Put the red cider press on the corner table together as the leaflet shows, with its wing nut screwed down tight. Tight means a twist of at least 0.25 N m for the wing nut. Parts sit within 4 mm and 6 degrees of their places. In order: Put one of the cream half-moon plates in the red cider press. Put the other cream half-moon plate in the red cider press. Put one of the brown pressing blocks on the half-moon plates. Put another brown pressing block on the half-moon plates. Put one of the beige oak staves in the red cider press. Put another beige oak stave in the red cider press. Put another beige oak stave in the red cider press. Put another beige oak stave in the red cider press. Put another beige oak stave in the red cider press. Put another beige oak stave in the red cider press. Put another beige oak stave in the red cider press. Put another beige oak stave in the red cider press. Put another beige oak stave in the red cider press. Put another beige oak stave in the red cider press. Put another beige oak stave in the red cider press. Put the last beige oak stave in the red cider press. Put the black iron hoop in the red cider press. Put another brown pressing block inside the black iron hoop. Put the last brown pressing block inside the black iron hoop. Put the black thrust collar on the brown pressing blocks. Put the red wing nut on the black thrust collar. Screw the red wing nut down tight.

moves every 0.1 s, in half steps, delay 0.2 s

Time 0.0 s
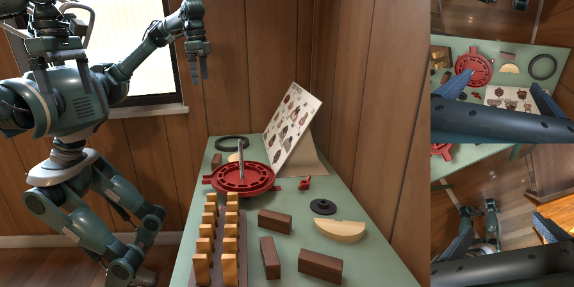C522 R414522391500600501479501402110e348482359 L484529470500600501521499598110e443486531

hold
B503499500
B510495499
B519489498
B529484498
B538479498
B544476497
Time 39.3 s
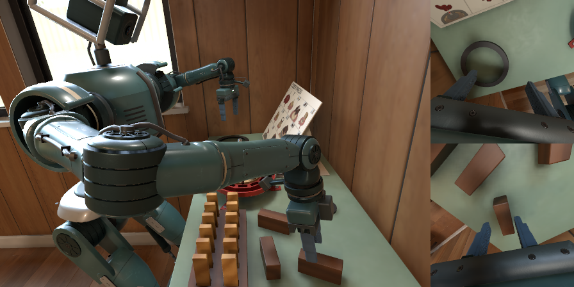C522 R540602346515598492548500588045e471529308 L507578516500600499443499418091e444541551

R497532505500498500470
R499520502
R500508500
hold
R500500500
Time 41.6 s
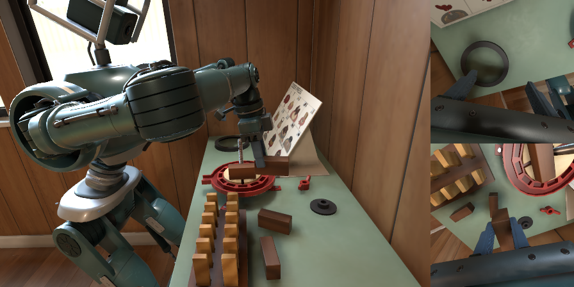C522 R522574392517598495528500596029e482514325 L507578516500600499443500418091e444541551

R461450612500486500500
R462454610500486500500
R460462609502486501500
R463478601502488501500
R472514581501490498500
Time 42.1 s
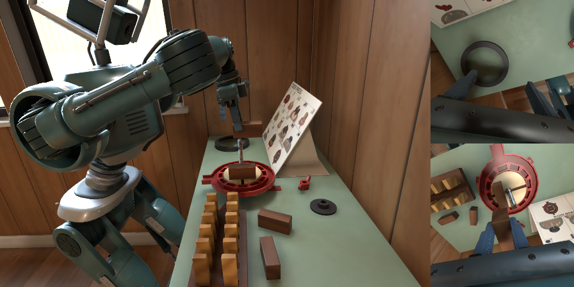C522 R509558426517598498513500599029e488504350 L507578516500600499443500418091e444541551

R482554556501494498500
R492592529
R499614509
R503610495
R505592489
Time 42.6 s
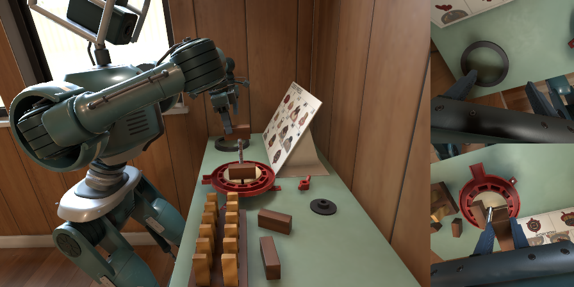C522 R504568442518598499507500600029e490508367 L507578516500600499443500418091e444541551

R506564485
R506538485
R503516492
hold
hold
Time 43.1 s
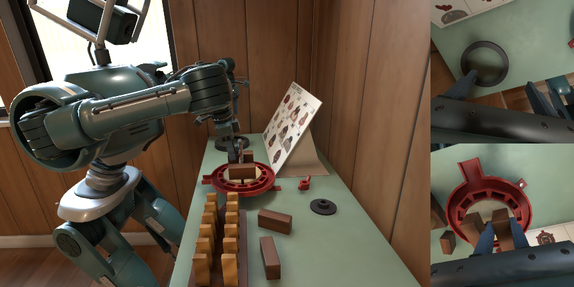C522 R505591439517598500507499600029e493518366 L507578516500600499443499418091e444541551

R503508495499498502500
R504516491
R505514493
R501508498
hold
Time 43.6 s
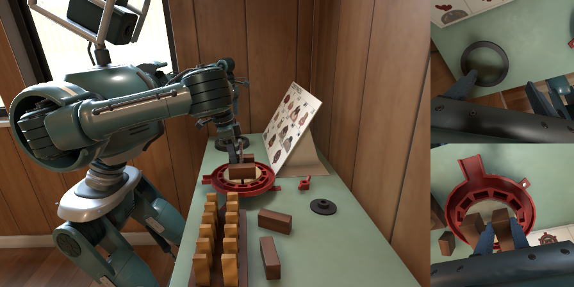C522 R505593438517599499506500600029e493520365 L507578516500600499443499418091e444541551

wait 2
R500500500
R500504500
R500506500
R500500500
hold
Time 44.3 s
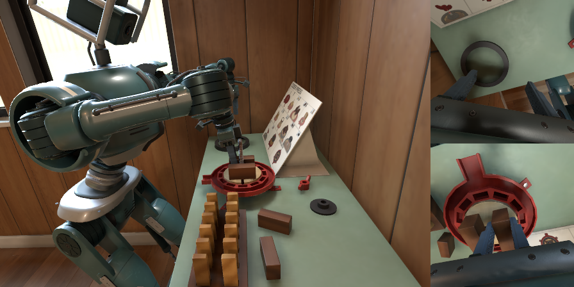C522 R505594438517599499506500600029e493520365 L507578516500600499443499418091e444541551

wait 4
R500500500500500500510
R500500500500500500508
hold
R494488501
R484468501
